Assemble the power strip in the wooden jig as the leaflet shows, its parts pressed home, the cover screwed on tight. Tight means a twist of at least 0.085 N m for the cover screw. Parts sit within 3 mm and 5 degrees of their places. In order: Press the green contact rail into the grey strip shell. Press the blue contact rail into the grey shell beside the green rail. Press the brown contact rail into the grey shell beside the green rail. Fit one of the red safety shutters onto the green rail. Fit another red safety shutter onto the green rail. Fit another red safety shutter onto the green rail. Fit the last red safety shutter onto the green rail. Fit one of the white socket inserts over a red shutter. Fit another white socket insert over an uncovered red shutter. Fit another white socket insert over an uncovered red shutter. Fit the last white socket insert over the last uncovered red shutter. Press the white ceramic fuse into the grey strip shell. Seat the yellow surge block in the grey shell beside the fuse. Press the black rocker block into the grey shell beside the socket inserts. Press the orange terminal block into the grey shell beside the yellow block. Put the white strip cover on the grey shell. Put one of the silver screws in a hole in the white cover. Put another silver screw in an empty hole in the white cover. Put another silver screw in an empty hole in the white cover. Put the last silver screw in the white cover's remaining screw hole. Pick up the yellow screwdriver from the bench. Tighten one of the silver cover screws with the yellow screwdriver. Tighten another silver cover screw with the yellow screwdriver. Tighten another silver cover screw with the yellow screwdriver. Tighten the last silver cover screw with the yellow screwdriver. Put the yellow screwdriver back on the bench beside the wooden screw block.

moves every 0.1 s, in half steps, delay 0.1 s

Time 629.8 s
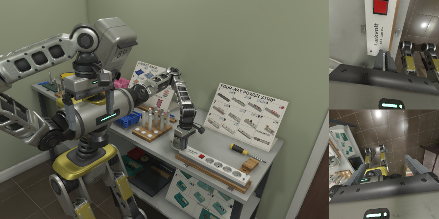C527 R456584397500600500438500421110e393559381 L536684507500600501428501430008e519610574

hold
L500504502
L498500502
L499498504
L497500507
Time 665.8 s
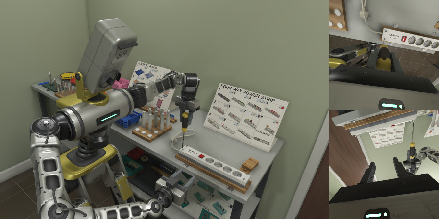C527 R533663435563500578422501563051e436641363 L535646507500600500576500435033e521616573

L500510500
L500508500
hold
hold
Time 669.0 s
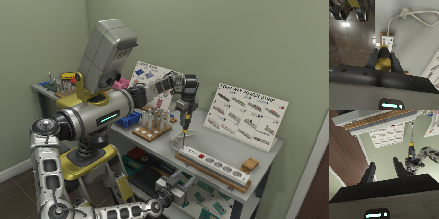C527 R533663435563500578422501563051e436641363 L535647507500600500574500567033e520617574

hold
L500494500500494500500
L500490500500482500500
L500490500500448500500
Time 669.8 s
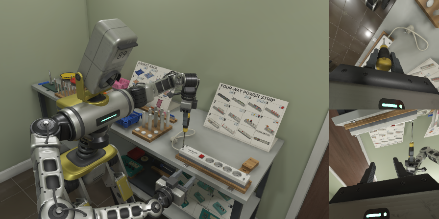C527 R533663435563500578422501563051e436641363 L535646507500600500506500600033e521616573

L500500500500394500500
L500500500500394500500
L500498500500394500500
L502498498500394500500
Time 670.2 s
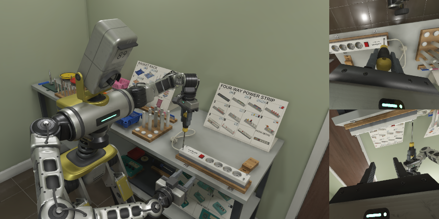C527 R533663435563500578422501563051e436641363 L535646507500600500433500574033e521616573

L502500498500394500500
L502500500500394500500
L500500500500396500500
L500500500500396500500
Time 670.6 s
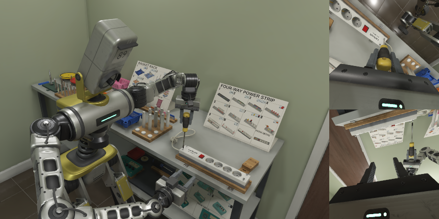C527 R533663435563500578422501563051e436641363 L535646507500600500400500504033e521616573

L500500500500394500500
L502500500500394500500
L502498502500394500500
L500498502500394500500e500504502
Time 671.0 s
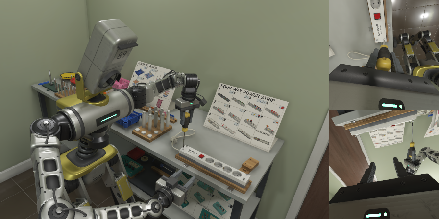C527 R533663435563500578422501563051e436641363 L536646507500600500427500431033e521615573

L500500502500394500500
L500500500500394500500
L500500500500394500500
L500500500500394500500
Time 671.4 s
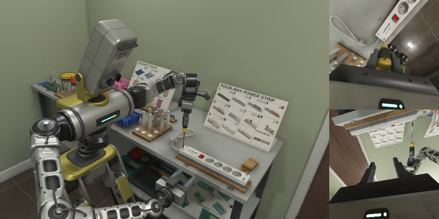C527 R533663435563500578422501563051e436641363 L535646507500600500499500400033e521616573

L500500502500394500500
L500500502500396500500
L498500500500402498500
Re500500502 L498506500500438498500e498506502
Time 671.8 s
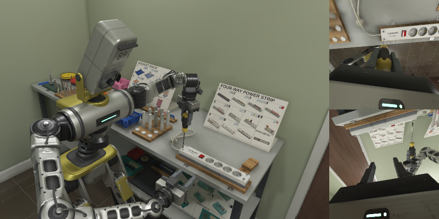C527 R533663435563500578422501563051e436641363 L535646508500600500569500428033e520615574

L500512500500478500500
hold
hold
hold
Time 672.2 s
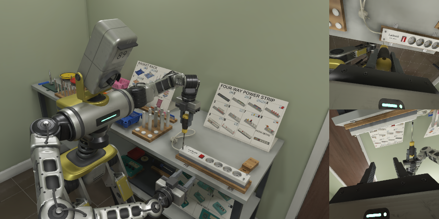C527 R533663435563500578422501563051e436641363 L535647507500600500576500435033e520616574

L500502500500546500500
L500502500500590500500
L500502500500606500500
L500502500500606500500
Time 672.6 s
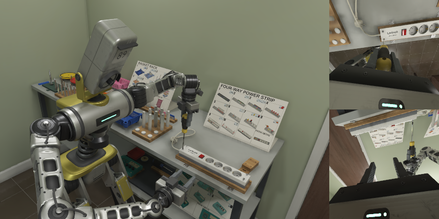C527 R533663435563500578422501563051e436641363 L535647507500600500532500405033e520616574

L500502500500606500500
L500502500502606500500
L500502498502608500500
L500502500500608500500
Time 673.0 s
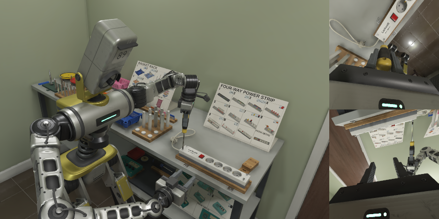C527 R533663435563500578422501563051e436641363 L535648507500600500454500411033e520616574

L500502500500606500500
L500502500500606500500
L500502500502608500500
L500502500500608500500
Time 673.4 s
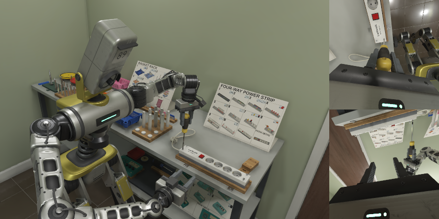C527 R533663435563500578422501563051e436641363 L535648507500600500404500472033e520616574

L500502500500606500500
L498502500500606500500e502506498
L498502500500608500500
L498502500500608500500
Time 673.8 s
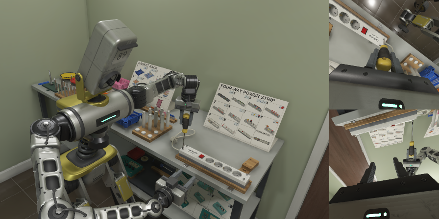C527 R533663435563500578422501563051e436642363 L535648507500600500413500549033e520616574

L500502500500606500500
L500502502500606500500
L500502502500606500500
L500502502500608500500
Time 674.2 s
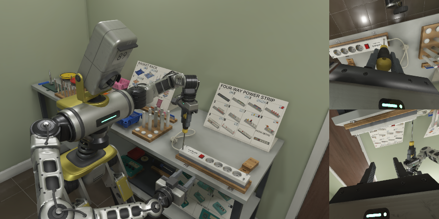C527 R533663435563500578422501563051e436642363 L535648507500600500475500597033e520616574

L500502502500608500500
L500502502500606500500
L500502502500606500500
L500502500500600500500
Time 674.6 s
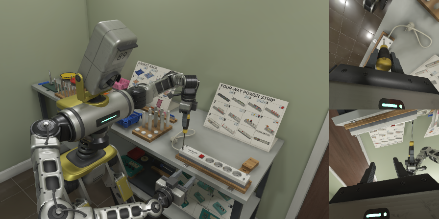C527 R533663435563500578422501563051e436642363 L535648508500600500553500585033e520616574

L500502500500562500500
L500502500500522500500
hold
hold
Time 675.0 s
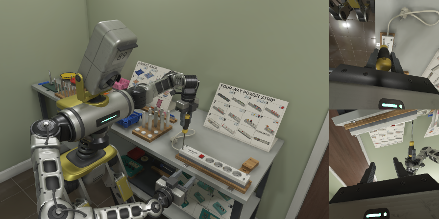C527 R533663435563500578422501563051e436642363 L535648508500600500574500567033e520616574

hold
L500494500500494500500
L500490500500482500500
L500490500500446500500
L500496498500412500500
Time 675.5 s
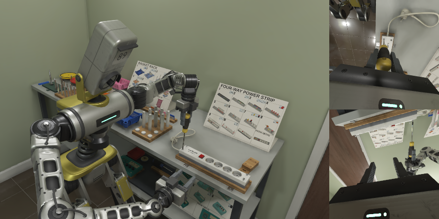C527 R533663435563500578422501563051e436642363 L535647508500600500566500575033e520616574

L500500498500398500500
L500500500500396500500
L500498500500394500500
L500498498500394500500
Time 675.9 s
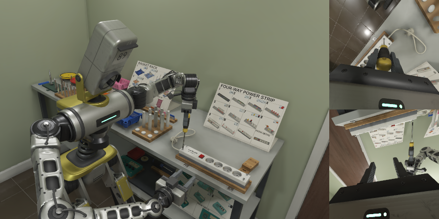C527 R533663435563500578422501563051e436642363 L535646507500600500496500600033e520616574

L500500498500394500500
L500500500500394500500
L502500500500394500500
L502500498500394500500
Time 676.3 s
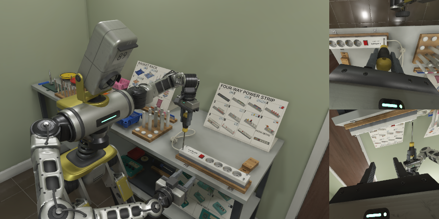C527 R533663435563500578422501563051e436642363 L535646507500600500426500567033e520615574

L502500498500394500500
L500500500500396500500
L500498500500396500500
L502498500500394500500
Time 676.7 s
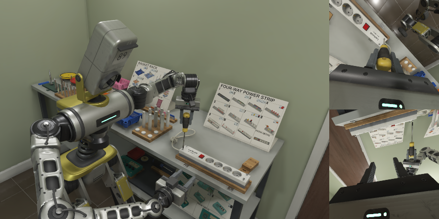C527 R533663435563500578422501563051e436642363 L535646507500600500400500494033e521615573

L502500502500394500500
L500500502500394500500
L500500500500394500500
L500500500500394500500e502504502
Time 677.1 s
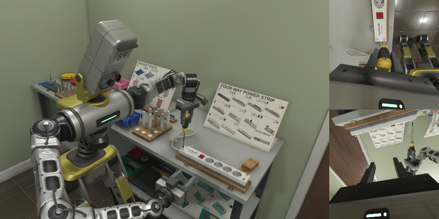C527 R533663435563500578422501563051e436642363 L535646507500600500435500424033e521615573

L500500502500394500500
L500498502500394500500
L500500500500394500500
L500500500500396500500
